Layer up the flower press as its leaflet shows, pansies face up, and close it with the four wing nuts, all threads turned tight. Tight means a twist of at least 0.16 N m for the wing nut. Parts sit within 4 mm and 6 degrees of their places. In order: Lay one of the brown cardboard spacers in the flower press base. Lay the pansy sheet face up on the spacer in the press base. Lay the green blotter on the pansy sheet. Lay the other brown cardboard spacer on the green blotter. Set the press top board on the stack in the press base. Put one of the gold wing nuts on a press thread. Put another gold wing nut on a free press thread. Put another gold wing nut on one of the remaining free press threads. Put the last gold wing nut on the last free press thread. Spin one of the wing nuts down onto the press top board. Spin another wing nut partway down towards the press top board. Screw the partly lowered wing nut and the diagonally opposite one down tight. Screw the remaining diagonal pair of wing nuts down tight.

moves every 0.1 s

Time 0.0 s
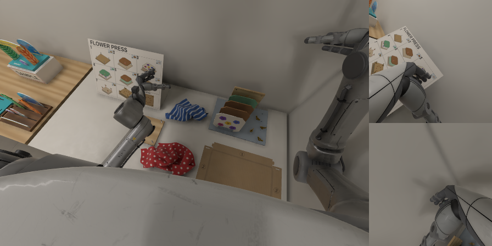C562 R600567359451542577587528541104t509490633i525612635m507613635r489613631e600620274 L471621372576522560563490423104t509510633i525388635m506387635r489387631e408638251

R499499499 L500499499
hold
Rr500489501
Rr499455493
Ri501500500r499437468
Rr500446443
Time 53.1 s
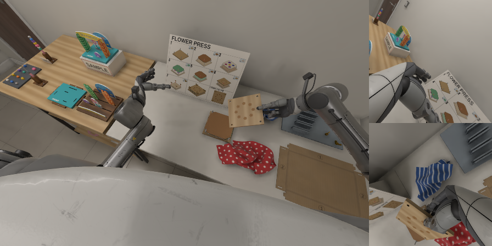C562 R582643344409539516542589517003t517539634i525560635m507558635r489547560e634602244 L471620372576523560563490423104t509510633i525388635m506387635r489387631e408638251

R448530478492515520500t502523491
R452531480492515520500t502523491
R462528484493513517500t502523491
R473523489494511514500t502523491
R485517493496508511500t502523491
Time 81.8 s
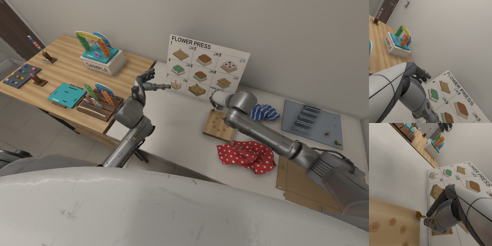C562 R542664365514596524433491574000t517540634i518561636m507547572r489545563e609617269 L471621372577523560563490423104t509510633i525388635m506387635r489387631e408638251

R535465487499527504500i499506500m500500505r500499505
R547464484499528504500m500500505r500499506e513502476
R556467481499527504500m499500505r500499504e519497474
R562471480499525504500t500499500m499500502r500499503e522494471
R565477479499523504500m500500502e523492468
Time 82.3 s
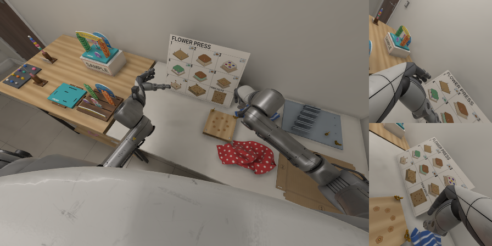C562 R563648357514598516472489595005t516535634i517567636m507547578r489544570e616617255 L471620372577522560563490423104t509510633i525388635m506387635r489387631e408638251

R568480478499521503500e525488467
R570484477499520503500m500500502e525485466
R571487476499519502500
R573490476499518502500
R573492476499517502500
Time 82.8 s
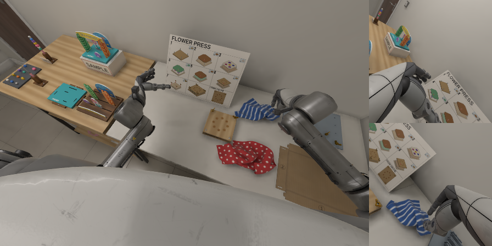C561 R603639344512599509512490599006t516535634i517567636m507547580r489543571e629610235 L471620373577522560563490423104t509510633i525388635m506387635r489387631e408638251

R573495476499517502500
R573498477499517502500
R573501477499516502500
R574503476499516502500e511482475
R573506476500516502500e508484479
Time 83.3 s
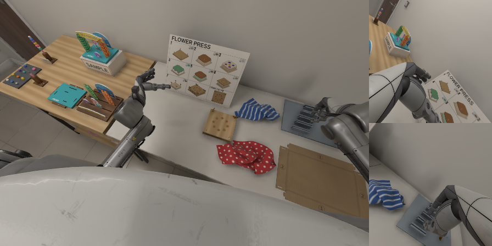C561 R642639332508600504541493591006t516535634i517567636m507547580r489543571e636600219 L471620373577523560563490423104t509510633i525388635m506387635r489387631e408638252

R573509477500516502500
R571513477499516502500
R570517477499517502500
R567524479499517502500
R561532481499517502500
